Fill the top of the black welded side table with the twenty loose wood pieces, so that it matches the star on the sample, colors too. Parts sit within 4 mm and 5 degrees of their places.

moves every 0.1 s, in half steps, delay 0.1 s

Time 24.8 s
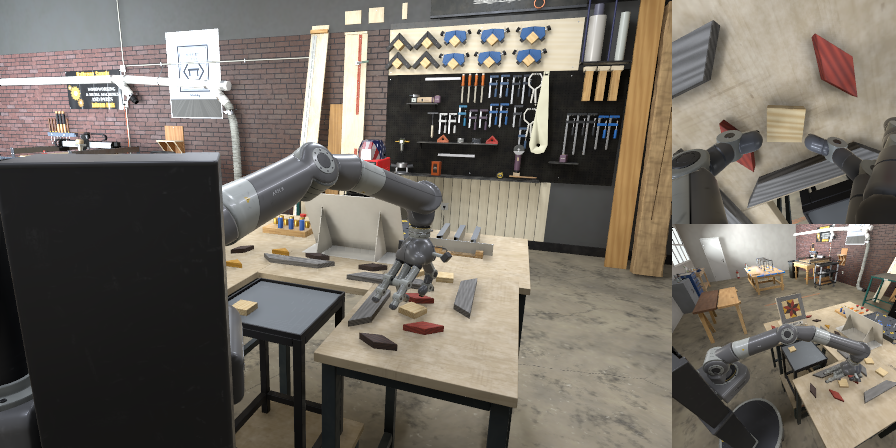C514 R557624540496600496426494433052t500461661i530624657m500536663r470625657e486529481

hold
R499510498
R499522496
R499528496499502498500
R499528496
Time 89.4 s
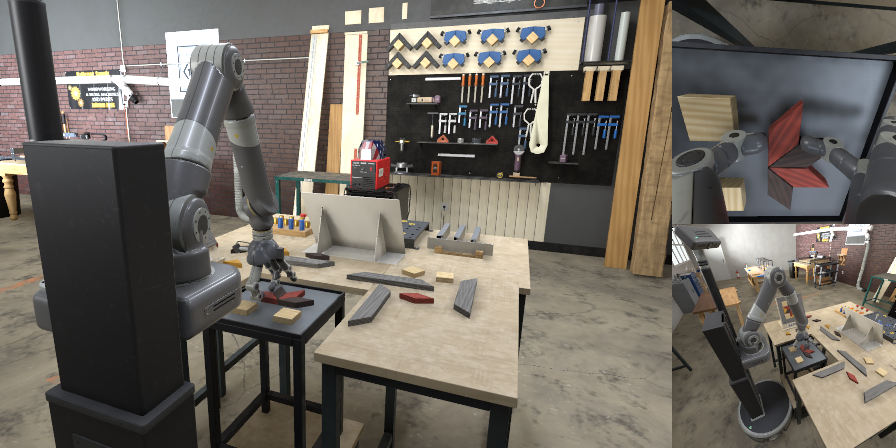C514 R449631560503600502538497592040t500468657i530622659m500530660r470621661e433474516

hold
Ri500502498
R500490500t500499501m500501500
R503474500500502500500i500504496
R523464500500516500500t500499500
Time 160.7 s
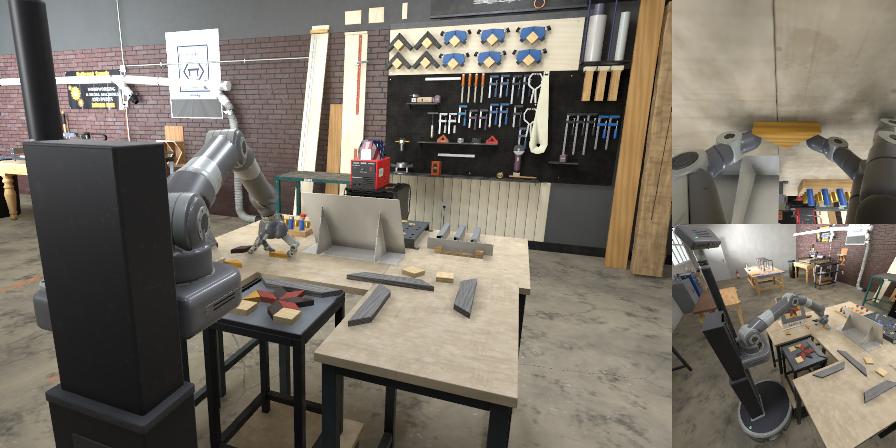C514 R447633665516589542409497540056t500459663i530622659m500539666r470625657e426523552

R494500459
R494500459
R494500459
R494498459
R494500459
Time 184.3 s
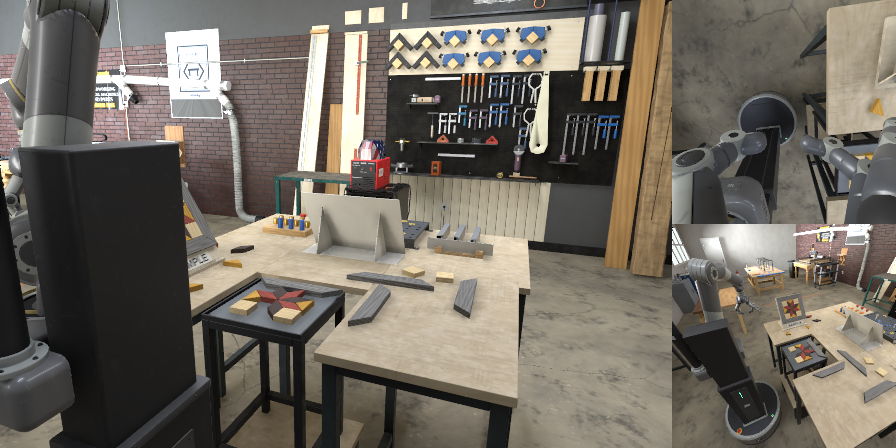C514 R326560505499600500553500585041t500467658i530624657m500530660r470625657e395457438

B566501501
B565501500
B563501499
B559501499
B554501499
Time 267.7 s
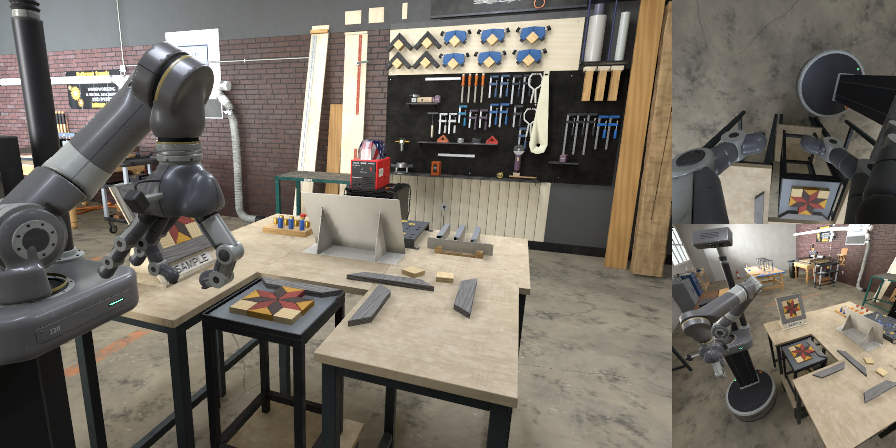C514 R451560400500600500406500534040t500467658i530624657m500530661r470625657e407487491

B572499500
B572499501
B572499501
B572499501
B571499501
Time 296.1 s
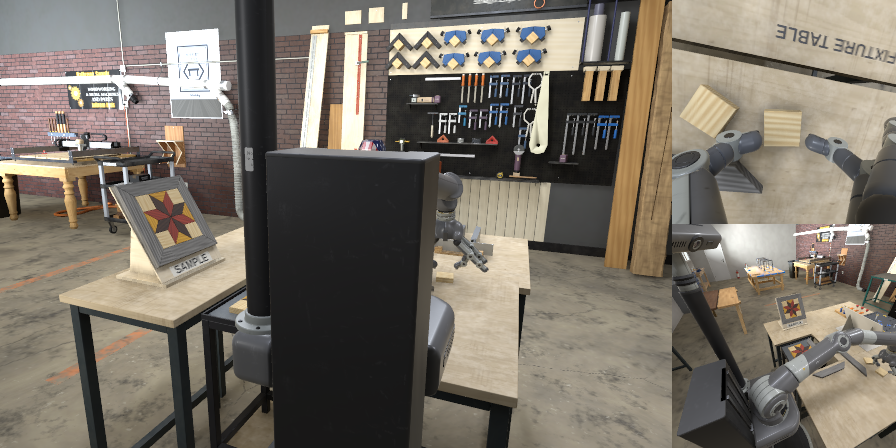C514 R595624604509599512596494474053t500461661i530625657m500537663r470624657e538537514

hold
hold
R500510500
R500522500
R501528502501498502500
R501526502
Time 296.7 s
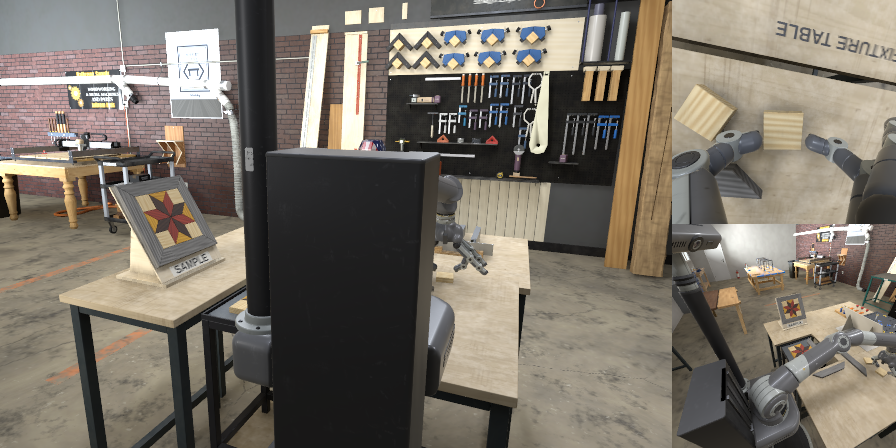C514 R595627605509599512596495474053t500461661i530625657m500537663r470624657e538538514

R502522499500500500500
R500516500
R500508500
hold
hold
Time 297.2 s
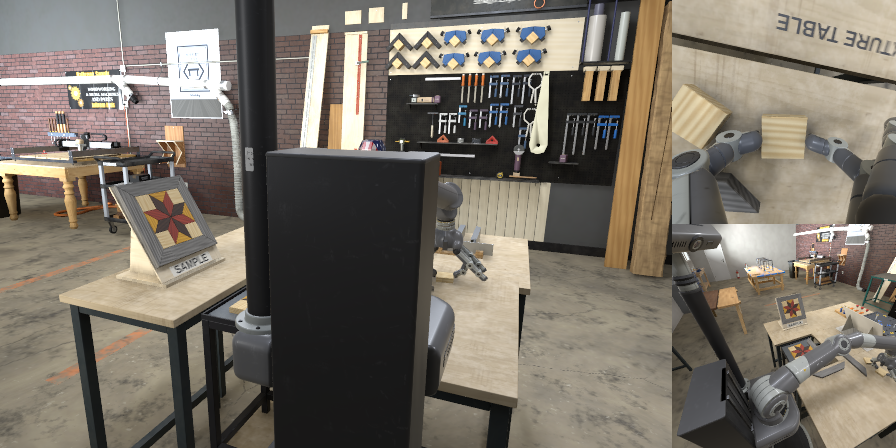C514 R596632605508599512597495474053t500461661i530625657m500537663r470624657e539541514

hold
R500500500t500505497m500496497
Rt500506497m500495497
Rt500503499m500495498
Rt500500501i500499501m500499500
Rt500501501i500493506m500495499r500496503
Rr500492506
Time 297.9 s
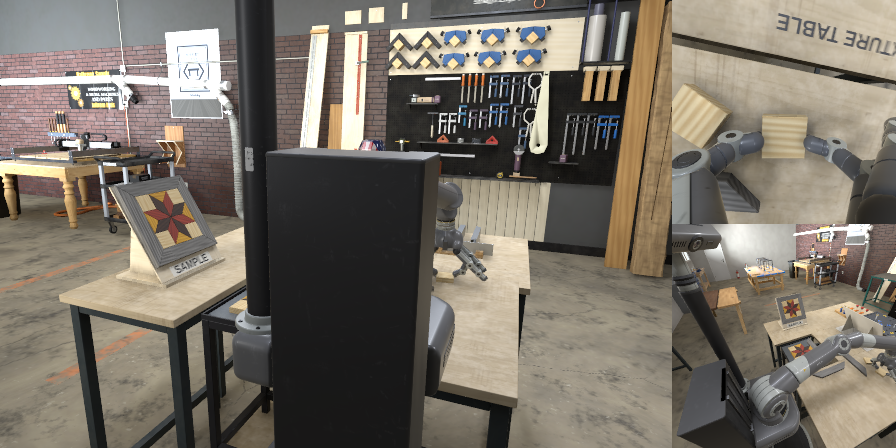C514 R595632605508599512597495474048t500463659i530624657m500534661r470624657e539541514

Rt500503499i500492506r500491507
R499498498i500492506r500495504
R500496500i500492506r500499501
R500494500i500492505
R502490499i500492505
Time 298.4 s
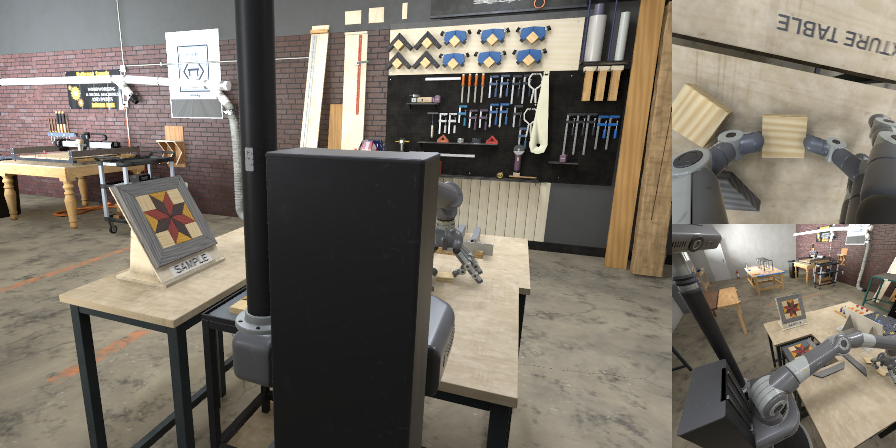C514 R595631605508599512597495475048t500464659i530612667m500534661r470611668e539541514

R500484500i500493504
R500476500i500493504r500499500e496494501
R500468500e493492500
R499462498e496484501
R499460498i500498501r500495503e499480498
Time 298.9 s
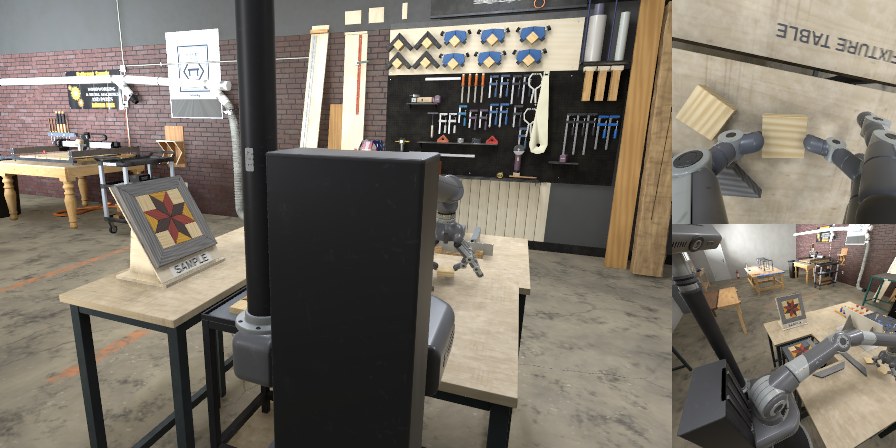C514 R596625605508599512597495474048t500464659i530602673m500534661r470610669e538538514

R500466500r500493504
R500478500
R500490500r500495502
R500496500r500496502
hold
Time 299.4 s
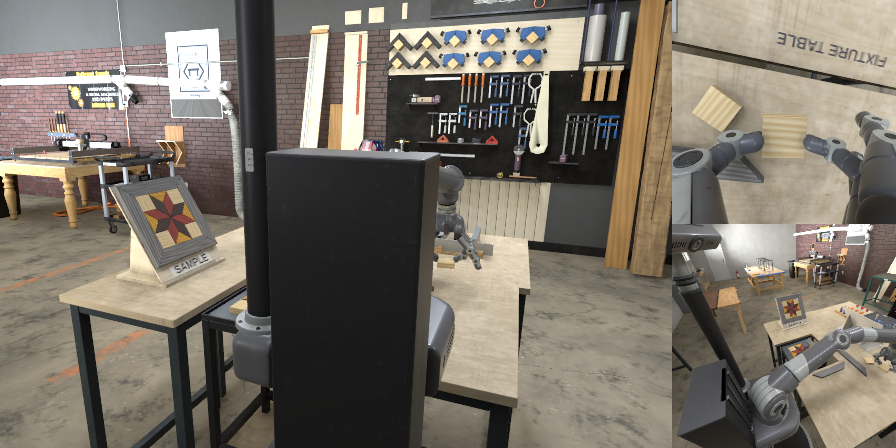C514 R595618605508599512597495474048t500464659i530600674m500534661r470602673e537535514

hold
R482500493t500502499i500501500m500496498
R461500485i500502499r500502499
R435498474500502500500t500501500i500504498m500497499r500504498
R417498467i500505497r500506497
R408498465499504498500i500506497m500498499r500506497
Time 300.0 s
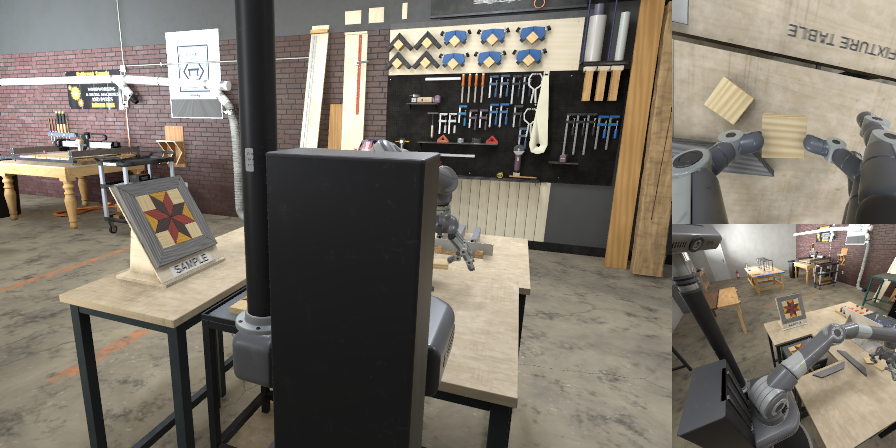C514 R587619601508599513596495474048t500463659i530602673m500534661r470602673e527528513

R405498462i500505497r500505497
R405500462497502500500i500504497r500504497
R406500463498504501500i500503498r500503498
R406500463i500503498r500503498e420472471
R404500463499502498500e419476466
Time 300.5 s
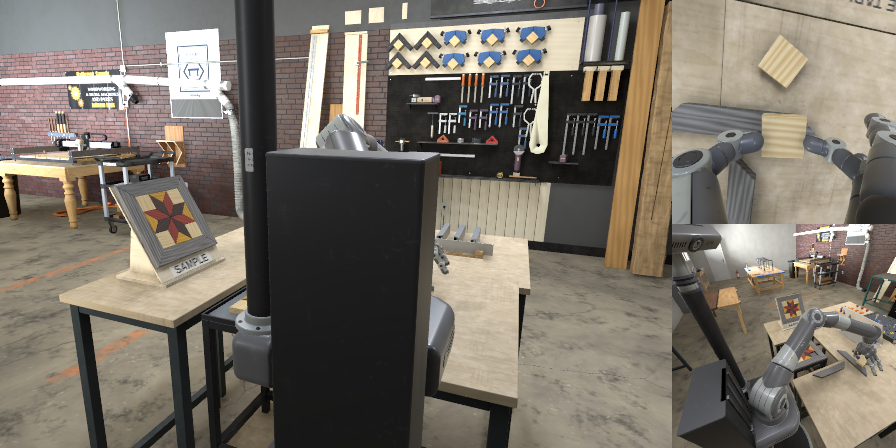C514 R561619591509599513596495471048t500463660i530610668m500534661r470609668e503514507

R404500463499504498500i500501499e426476463
R406500463498504501500t500501499r500501499e432478461
R406500463498502501500i500501499m500499500
R404500463498502501500
R406500463499504498500
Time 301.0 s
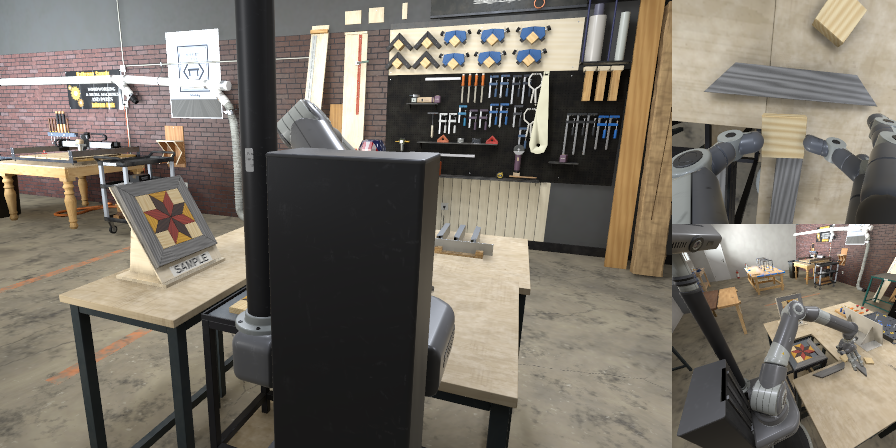C514 R534619580509599513595495468048t500463659i530612667m500534661r470611667e482507496

R406500463r500501499
R405500464498502501500
R406500463498504501500
R406500463
R404502463500502500500
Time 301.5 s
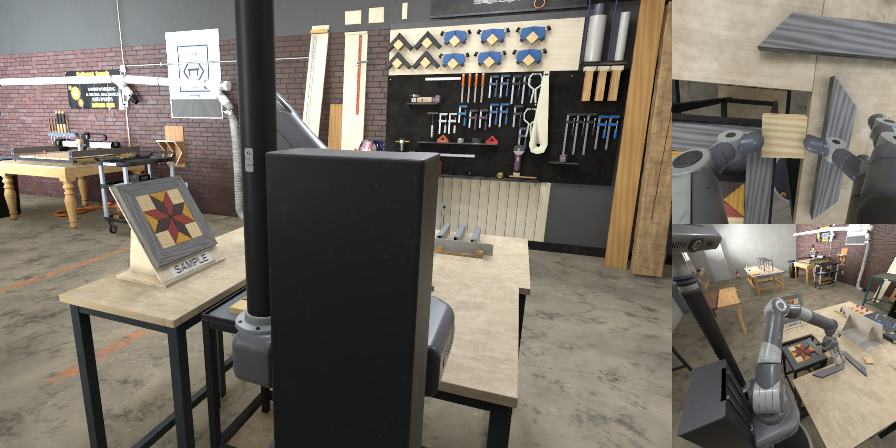C514 R508619570510599512594495465048t500463659i530612666m500534661r470612666e465503482

R408504465500502500500
R417508467500502500500e453510455
R436518476498502501500
R455528481498502501500
R478528491
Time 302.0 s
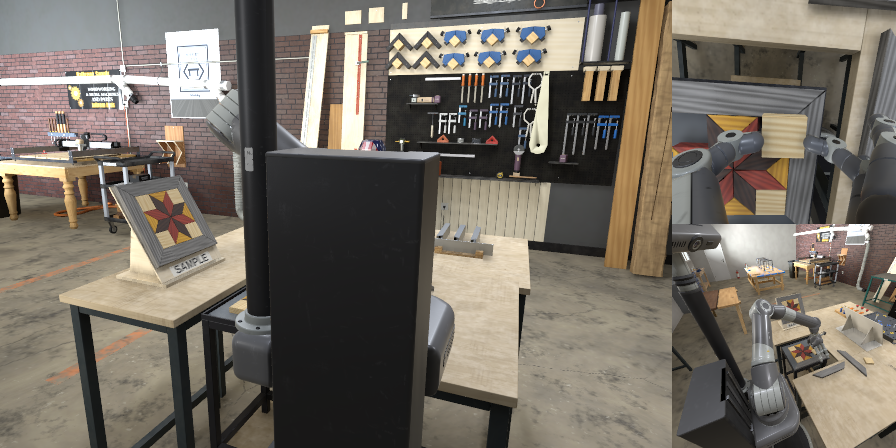C514 R484621561510599512593495463048t500463659i530612666m500534661r470612666e453505470

R495520496
R502510499
hold
R500500500
hold
hold
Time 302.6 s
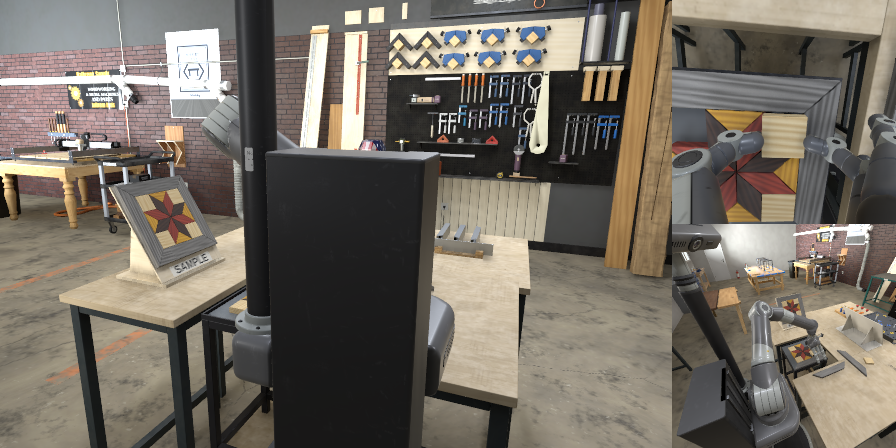C514 R481626560510599512593495462048t500463659i530612666m500534661r470612666e451507470

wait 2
R500502500
R500506500
R500510500
R500512500
R500512500
R500510500503500500500
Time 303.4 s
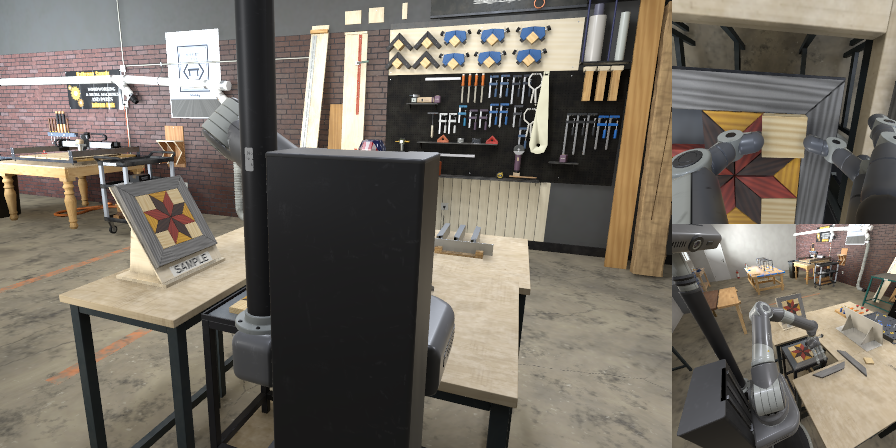C514 R481628560510599512593495462048t500463659i530612666m500534661r470612666e451508470

R502506499
hold
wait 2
Rm500499500
Rt500499500m500499500
Rt500498503m500502503
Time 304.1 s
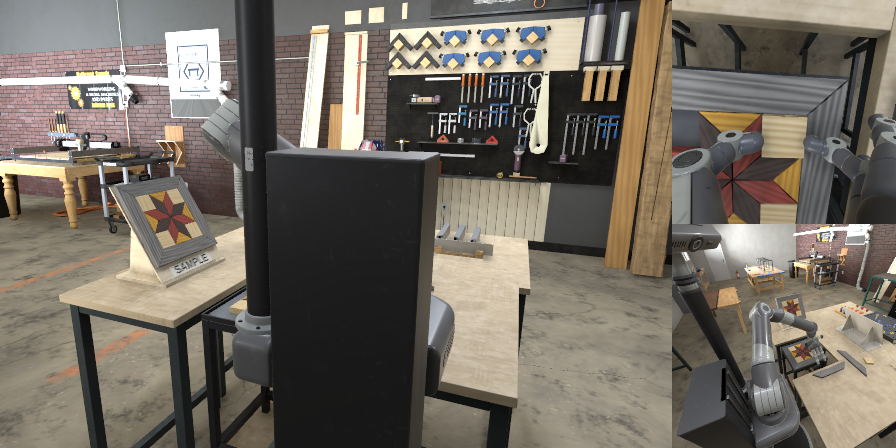C514 R481629560510599513593496462048t500463659i530612666m500534661r470612666e451508471

Rt500499502i500501499r500501500
Rt500499501i500506496r500506496
Ri500509493m500501501r500508494
Ri500509493r500508493
Ri500506495m500501500r500506495
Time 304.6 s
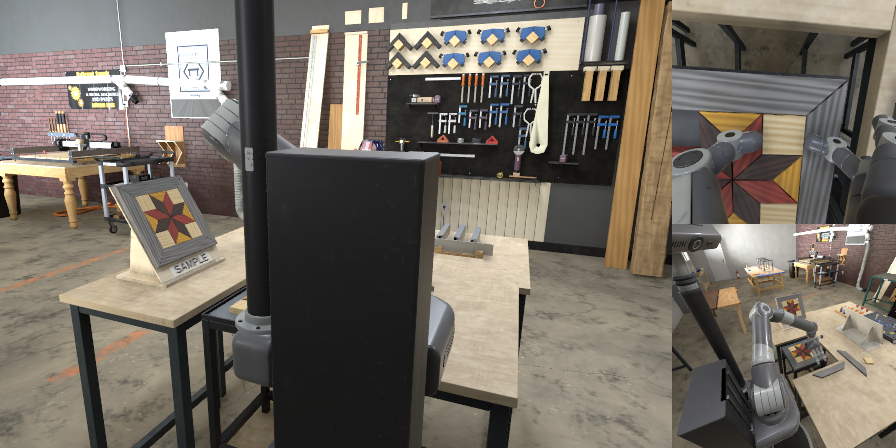C514 R481629560510599513593496462052t500462661i530617663m500536664r470617663e451508471

Rt500499501i500504497m500501500r500504497
Rr500503498
Ri500501499
R500498500t500500499m500499499
R501486502
R508470507500502500500t500500499
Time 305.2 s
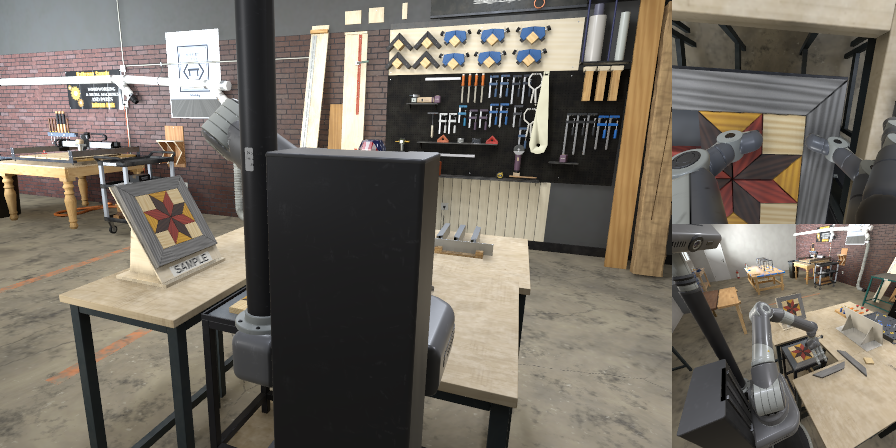C514 R481629560510599513593496462053t500461662i530624657m500537664r470625657e451508470

R533464520500506500500
R561470537499510498500
R576484550500512497500
R582494555502514499500
R583500553502514499500
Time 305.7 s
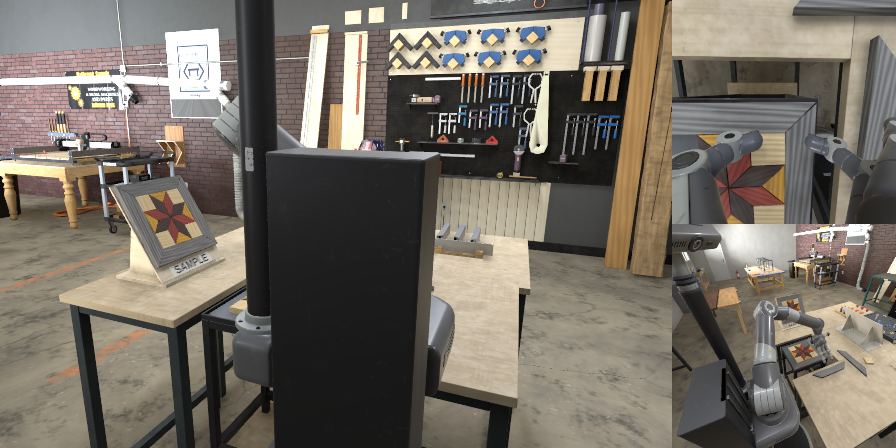C514 R493622567512599512590495456052t500461661i530624657m500536663r470625657e456507476

R584502551503514498500
R583502553503512498500e536532551
R584500554503512498500
R584500554503514498500
R583500553503514498500
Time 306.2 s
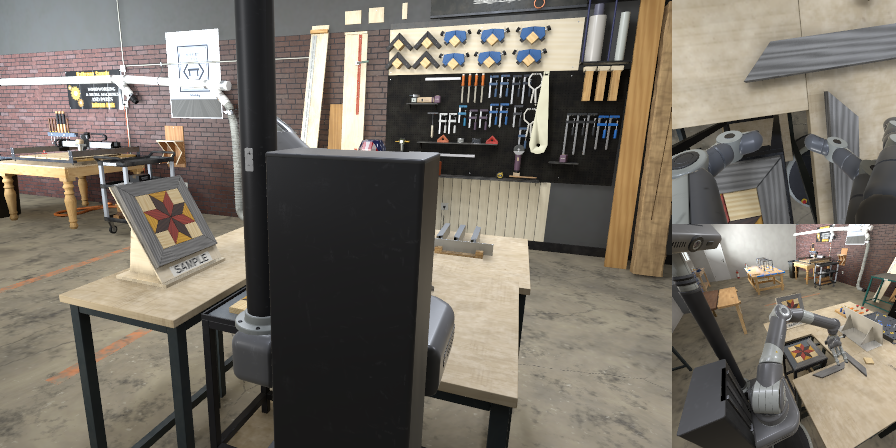C514 R516622582515598512583494445052t500461661i530624657m500536663r470625657e467516492

R583502553503514498500
R583502553504514499500
R584500554504514499500
R583500553505512496500
R583502553505512496500
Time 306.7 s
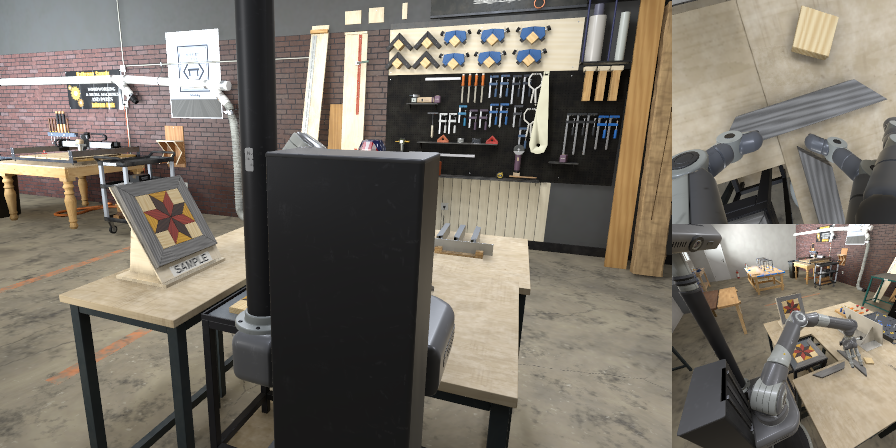C514 R540622597519598511574494433052t500461661i530624657m500536663r470625657e484526506

R581502554504512499500
R580500552504512499500
R574500547506512498500
R560500540506510498500
R548502534504506499500
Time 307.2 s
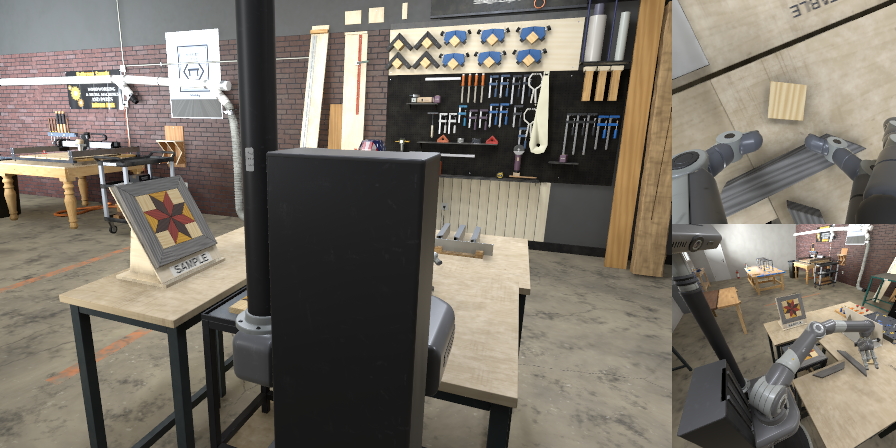C514 R562623612522597511565494424052t500461661i530624657m500536663r470625657e507539515

R533504523503504500500
R517508512
R506506505
R501502502502500499500
hold
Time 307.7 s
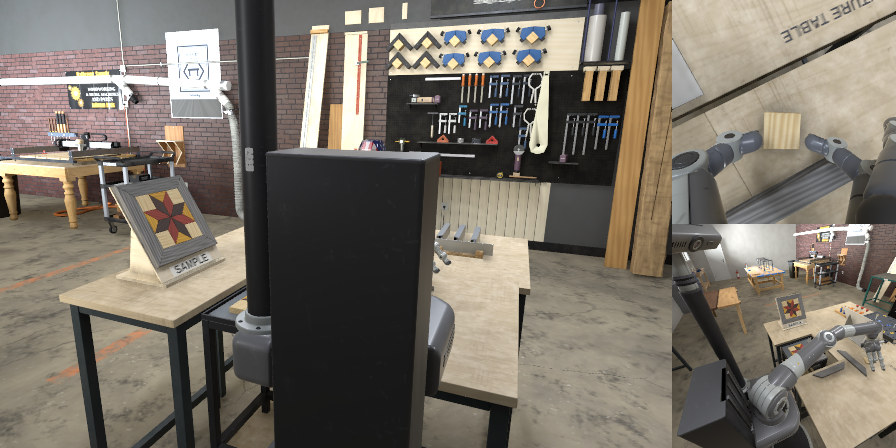C514 R570624617523597512562494422052t500461661i530624657m500536663r470625657e521546517

hold
hold
R500510500
R500520500
R500528500501500502500
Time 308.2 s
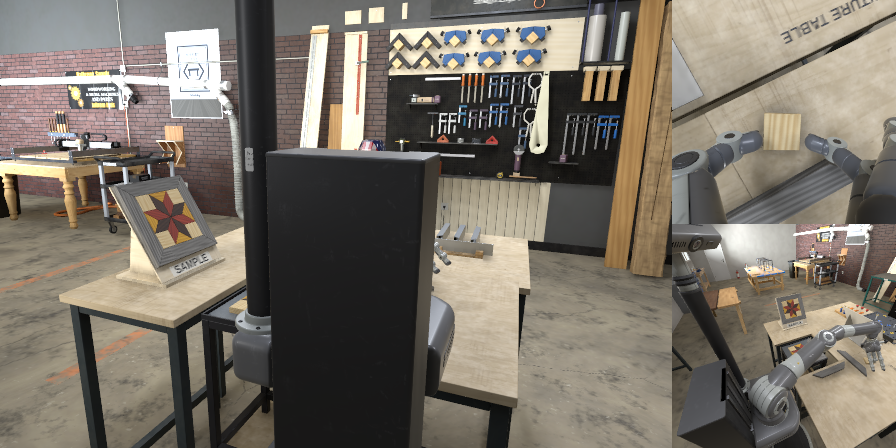C514 R570625617524596512562495422052t500461661i530624657m500536663r470625657e520546517

R498528501
R501522502
R501514502
R500508500
hold
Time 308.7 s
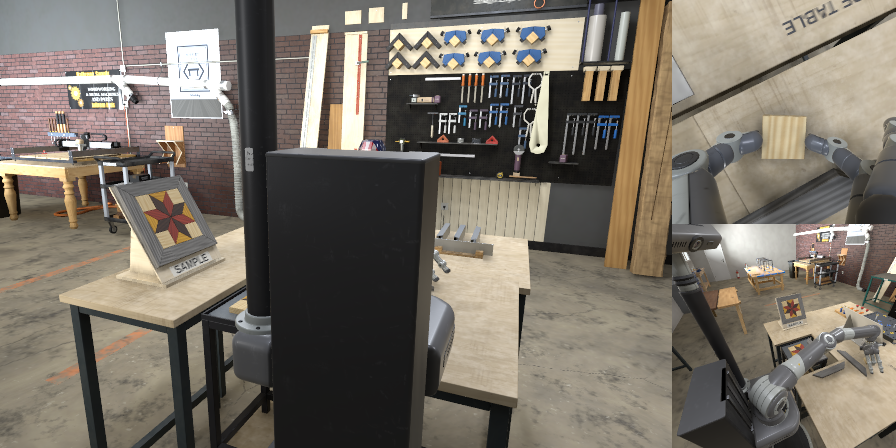C514 R570631617523597512562495422052t500461661i530624657m500536663r470625657e521550517

hold
hold
R500500497t500505497
R500500497499500498500
Rt500500501m500498499
Rt500500502i500496504m500494498r500497502
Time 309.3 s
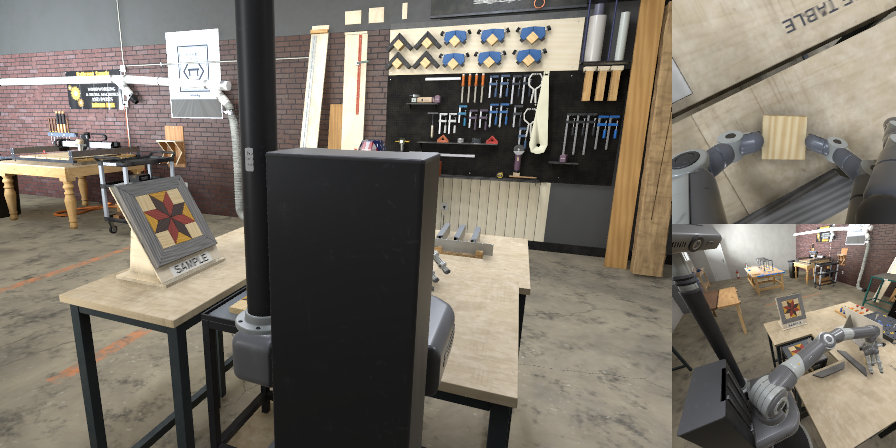C514 R570632617523596512562495422050t500464659i530624657m500537663r470625657e521550517

Ri500493506r500493506
Rt500502500i500493506m500495498r500493506
Rt500503499i500492506r500492506
R500500500i500492506r500492506
R500498500i500492506r500492506
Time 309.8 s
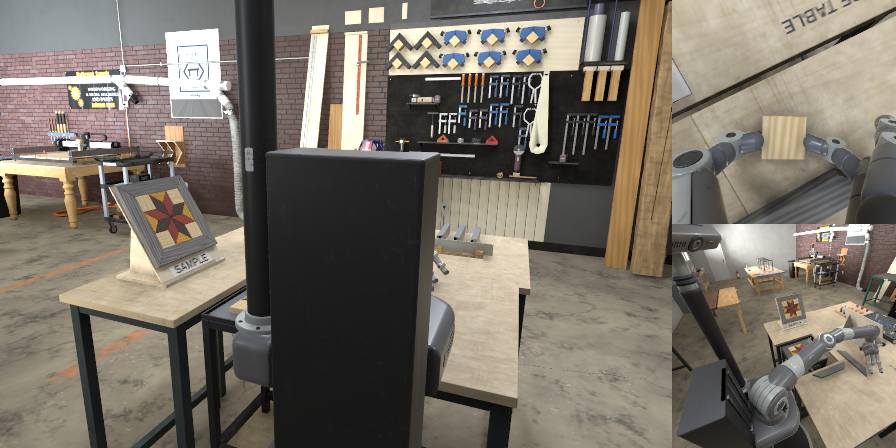C514 R570632617524596512562494422048t500463660i530617664m500534662r470617664e521550517

R500494500i500492505r500492505
R500490500i500494504
R500484500
R500476500t500502499i500495502r500495503
R500466500i500497501r500495503
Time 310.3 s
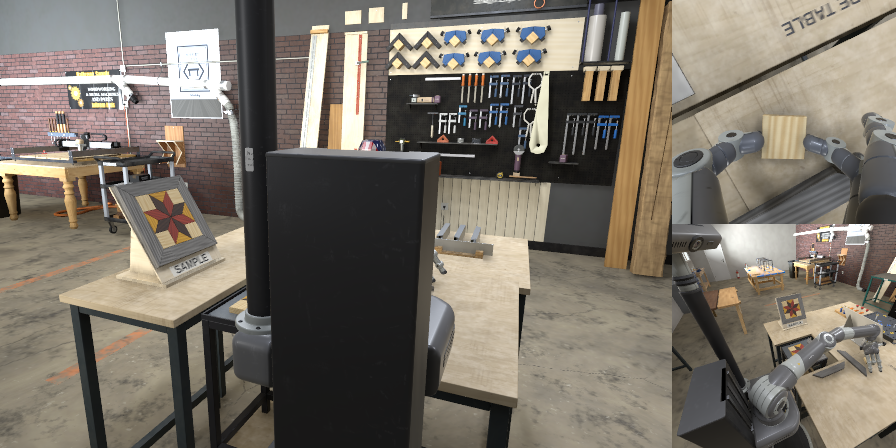C514 R570630617524596512562494422047t500464660i530606671m500534662r470606671e521548517

R500460500i500497501
R500460497i500497501
R500468497
R500476500
R501488502
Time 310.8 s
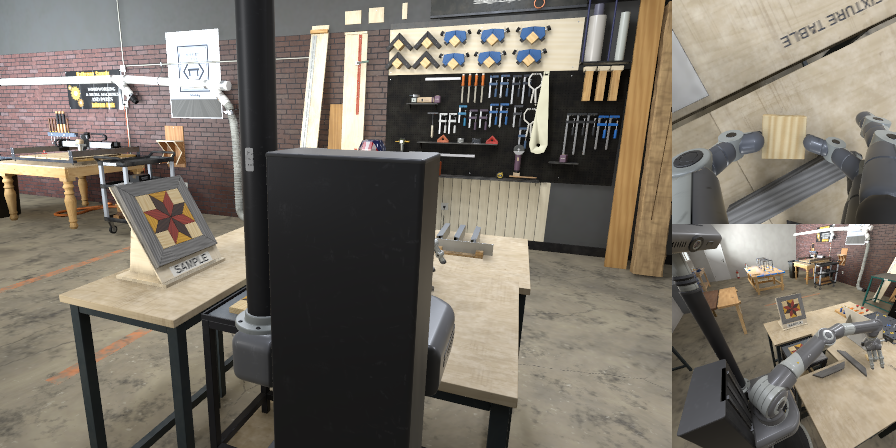C514 R570620617524596512562495422047t500464660i530600673m500534662r470601673e519543516

hold
hold
R480500493498492501500e472494499
R458500484497480502500i500502499m500497499r500500499
R433496475494468502500t500501499i500504498m500498499r500502498
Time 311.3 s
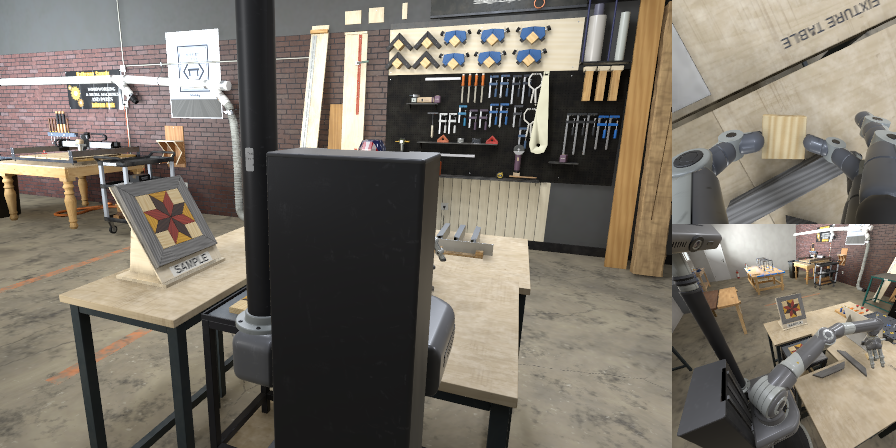C514 R569619616523597512564494424047t500464660i530600673m500534662r470601673e518542516

R415498467491458504500i500506497r500505497
R404500463491454504500i500506497r500506497
R401500462491452504500i500505497r500506497
R399498464491452504500i500504498m500499499
R402500464494452505500i500504498r500504498
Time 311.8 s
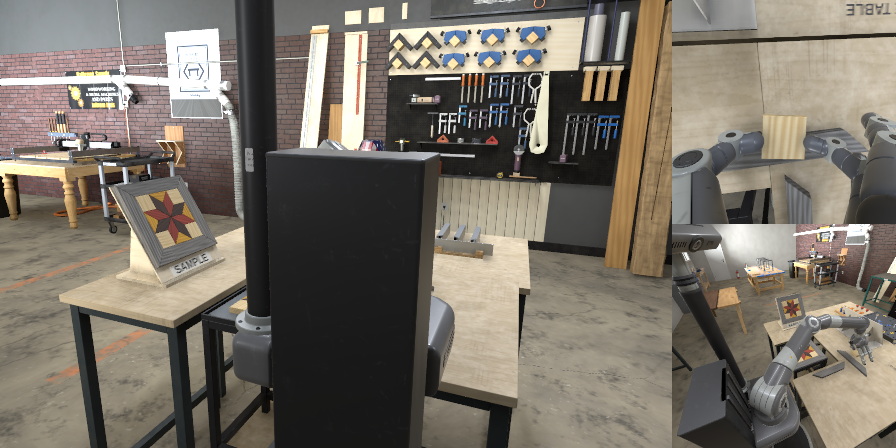C514 R545619608514598513589494455048t500463659i530607670m500534662r470607670e497528510

R404500463494452505500i500503498r500503498e451458469
R401498462494452505500i500502499
R402500464496452505500i500502499r500501499
R402500464499452506500
R402498464499452506500r500501499
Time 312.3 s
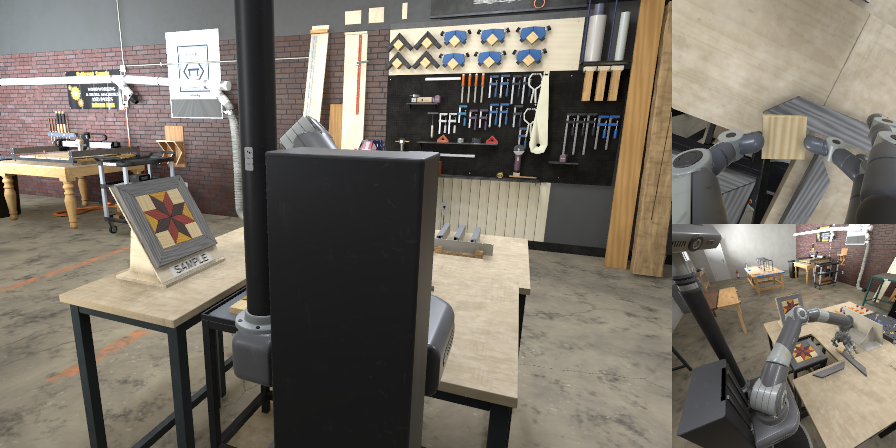C514 R517619598503599513600496502048t500464659i530612667m500534661r470611668e484515501

R402498464499452506500r500501499
R402500464501452504500
R402500464501452504500i500500499
R404500463502452506500e484474472
R404500463505452506500i500501499r500501500
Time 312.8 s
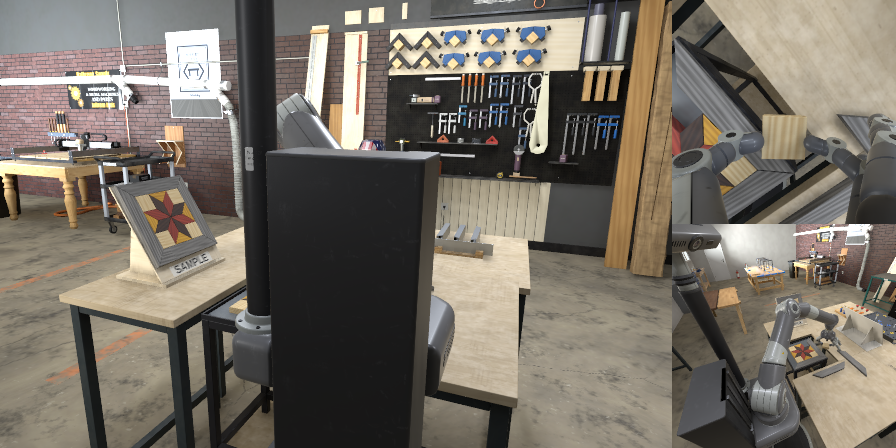C514 R489619587493599514588500548048t500464659i530612667m500534661r470612667e478504492

R402500464506452505500
R402500464506452505500
R406502466506454505500
R411506470508458504500
R429516473508466504500r500501499
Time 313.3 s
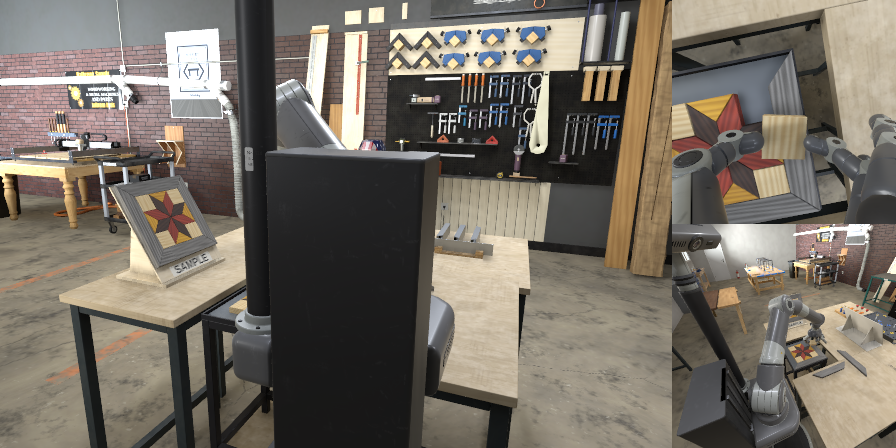C514 R461619577482597514556499583048t500464659i530613666m500534661r470613666e475497485

R450526480505476504500
R476528491502488503500
R495522496r500499500
R502510499
hold
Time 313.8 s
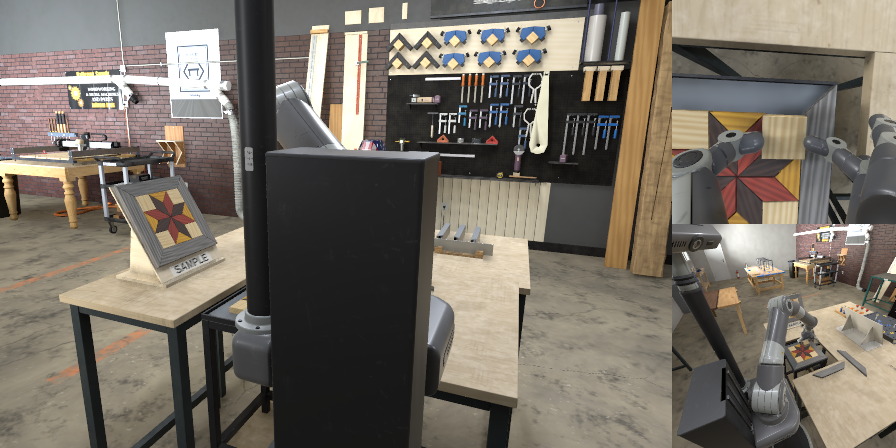C514 R449625573477596514539496592048t500464659i530613666m500534661r470613666e474498485

hold
hold
hold
R500500500
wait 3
R501502502500498500500
R502506503
R501510502
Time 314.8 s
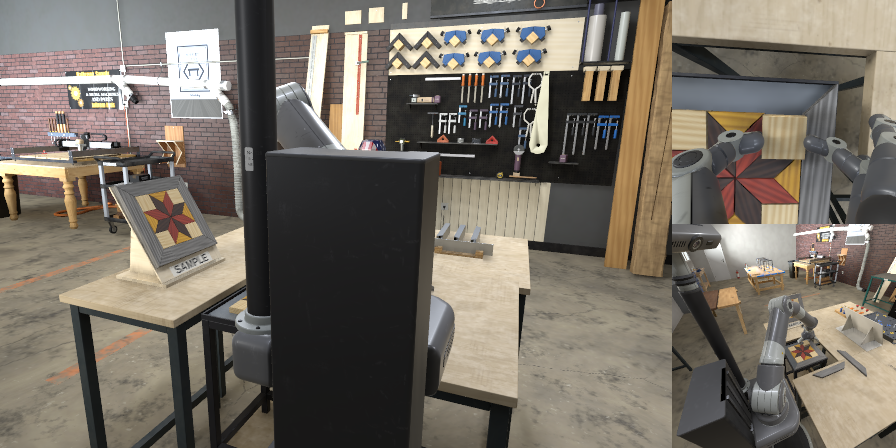C514 R449626573477596514539496592048t500464659i530613666m500534661r470612666e474499486

R500512500
R499512498
R502510499
R502506499
hold
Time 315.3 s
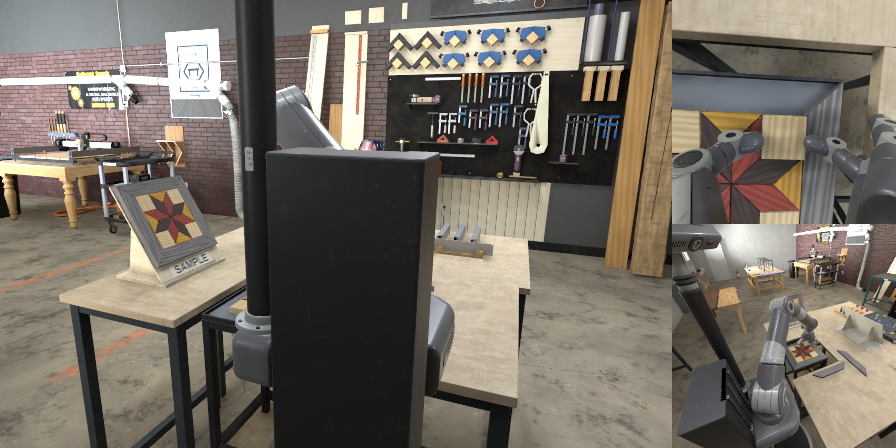C514 R449629573477596513538496592048t500463659i530613666m500534661r470612666e474500487

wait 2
Rt500501500m500499500
Rt500499500m500501501
Rt500498503m500502503
Ri500501499m500502503r500501499
Ri500506495m500502502r500507495
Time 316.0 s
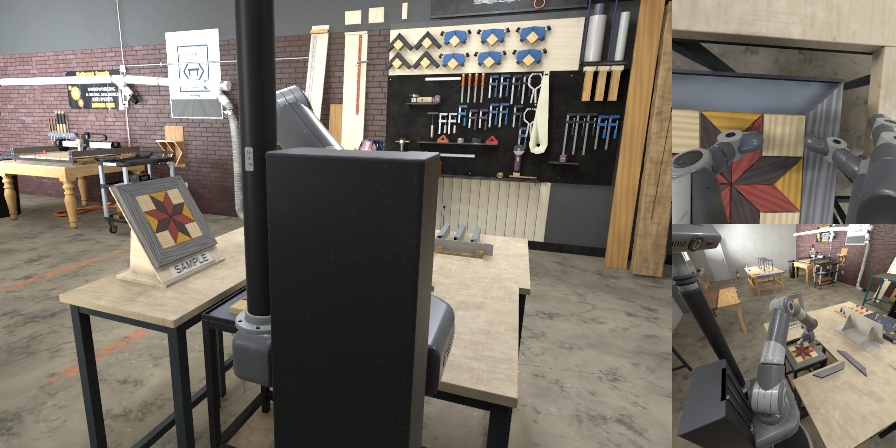C514 R450629573477596514538496592051t500462660i530613666m500536663r470612666e474500487

Rt500499501i500509493r500508494
Ri500507495r500507495
Rt500499500i500504497r500504497
Rt500498500
hold
R502498499t500500498i500503498m500498497r500503497
R504484499500502500500t500501499i500502498m500498499r500502498
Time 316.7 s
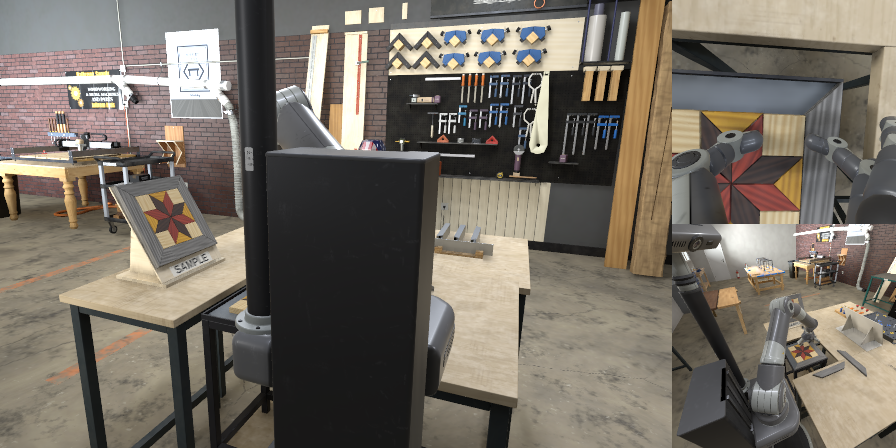C514 R450629573477596514538496592052t500462661i530622659m500537664r470622659e474500487

R513468500497506500500t500504498i500497503m500493498r500498502
R544464494492522499500t500507497i500493506m500490497r500494505e499482483
R574472489488538497500t500500501i500501499m500500499r500501499
R590484486485548497500t500502499i500500499m500498498r500500501
R599494485484552495500t500497500i500505495m500506500r500505496
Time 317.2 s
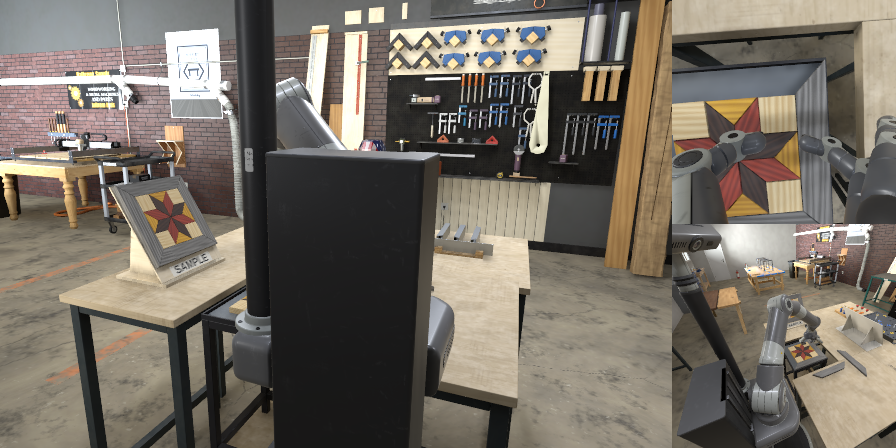C514 R459622572480597512553501585040t500466659i530620661m500529661r470620661e475496484

R600500486485552494500
R600502486487552493500
R600502486487552493500
R600502486490552493500i500501500e497512510
R599502485490552493500
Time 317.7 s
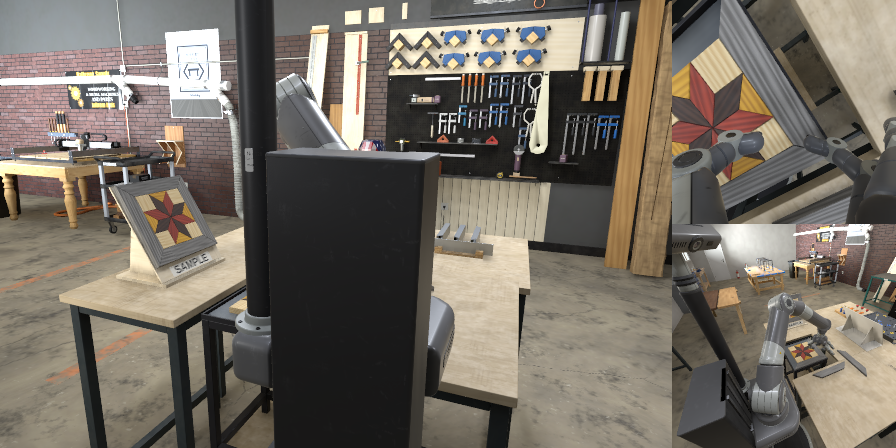C514 R487622568489599507588506547048t500463659i530624657m500534661r470624657e477495485

R598502483491552492500
R600500486493552490500
R599502488492552489500
R593502487494550489500
R589502488496546491500
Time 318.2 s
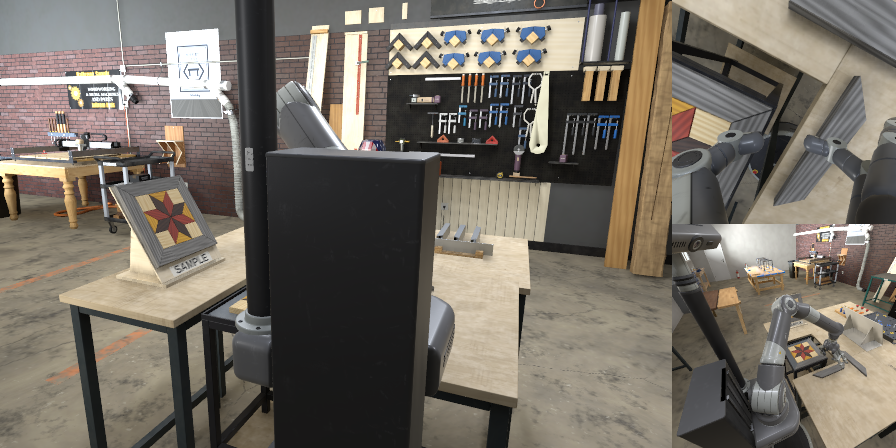C514 R515622564499600501600501496048t500463659i530625657m500535661r470624657e478500489

R574500489497538492500e501526517
R557502492497528492500e497524515
R534506495498518494500
R520510497499510496500
hold
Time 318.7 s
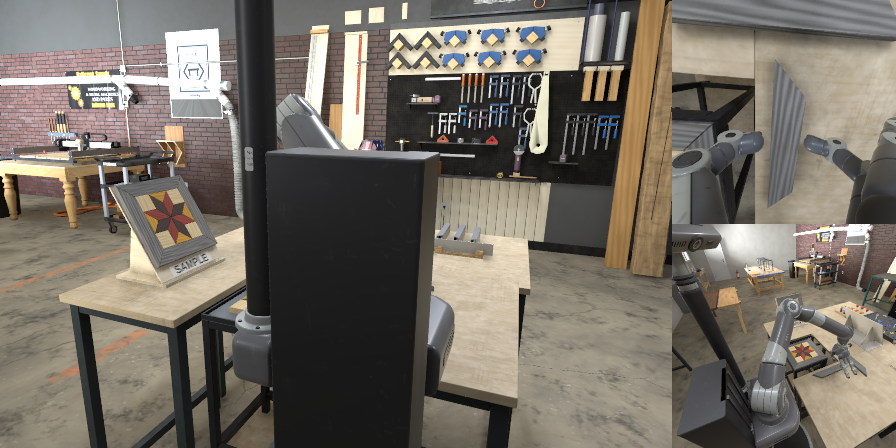C514 R533623561506600497593494464048t500463659i530625657m500535661r470625657e478505493

R503502500
hold
hold
hold
R493504485
R489508468
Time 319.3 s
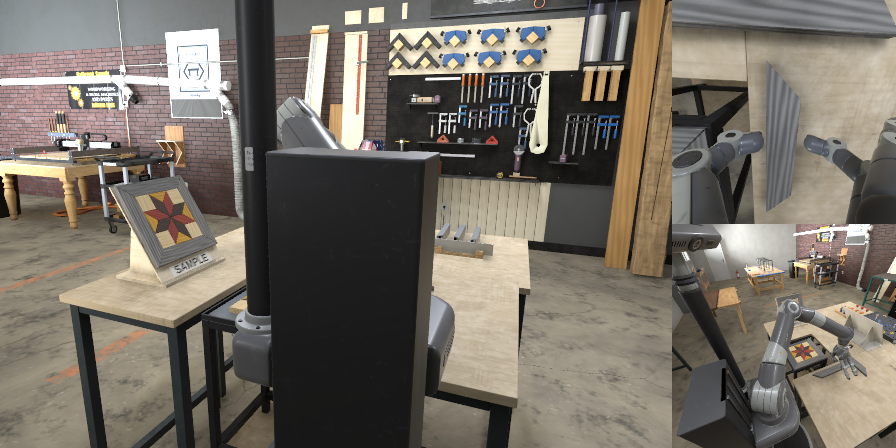C514 R534624560507600497592493462048t500463659i530625657m500535661r470625657e478506494

R484510459
R480514455
R484524459
R487530470
R493528485
